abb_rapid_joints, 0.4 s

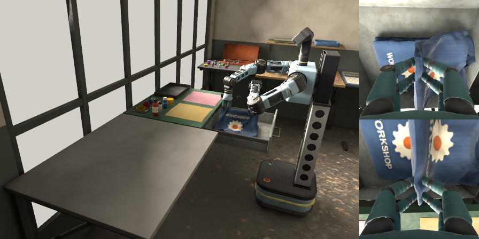R joints 93 -11 -114 51 -72 72 148, 513 84 750, 0 2 -100, 0 100 2, 3, tips 19 -9 128, 19 10 129, -19 10 128, -19 -9 128. L joints 56 36 -75 127 64 -103 -5, 323 83 749, 0 3 -100, 0 100 3, 3, tips 18 11 128, 19 -8 128, -19 -8 129, -19 10 129. Torso joints 563. Base. Camera 124 2009 1512, 34 -85 -40, -92 -38 3
T_ROB_R: MoveAbsJ [92.5,-10.9,-113.6,50.8,-71.7,72.0,148.2], vmax, fine, tool0;
T_ROB_R: g_MoveTo 3.1;
T_ROB_R: Set_thumb [19.0,-9.3,128.0];
T_ROB_R: Set_index [18.6,9.9,129.0];
T_ROB_R: Set_middle [-18.6,10.1,128.1];
T_ROB_R: Set_ring [-18.6,-8.8,128.4];
T_ROB_L: MoveAbsJ [55.8,35.8,-74.9,127.5,64.2,-102.8,-4.5], vmax, fine, tool0;
T_ROB_L: g_MoveTo 3.0;
T_ROB_L: Set_thumb [17.8,11.0,128.4];
T_ROB_L: Set_index [18.6,-8.2,128.3];
T_ROB_L: Set_middle [-18.6,-8.4,128.5];
T_ROB_L: Set_ring [-18.6,10.2,128.8];
Set_torso [562.7];
Set_base [0.0,0.0,0.0];

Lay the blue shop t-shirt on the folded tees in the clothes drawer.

T_ROB_R: MoveAbsJ [92.8,-3.9,-113.9,59.4,-72.6,67.2,148.8], vmax, fine, tool0;
T_ROB_R: g_MoveTo 0.0;
T_ROB_R: Set_thumb [18.3,12.2,115.5];
T_ROB_R: Set_index [18.6,-25.1,103.6];
T_ROB_R: Set_middle [-18.6,-23.2,104.2];
T_ROB_R: Set_ring [-18.6,24.6,104.2];
T_ROB_L: MoveAbsJ [59.9,29.9,-81.0,122.8,64.4,-102.5,-1.0], vmax, fine, tool0;
T_ROB_L: g_MoveTo 0.0;
T_ROB_L: Set_thumb [18.6,-11.7,115.5];
T_ROB_L: Set_index [18.6,25.3,104.2];
T_ROB_L: Set_middle [-18.6,25.2,103.6];
T_ROB_L: Set_ring [-18.6,-25.0,103.5];
Set_base [0.0,0.2,0.0];
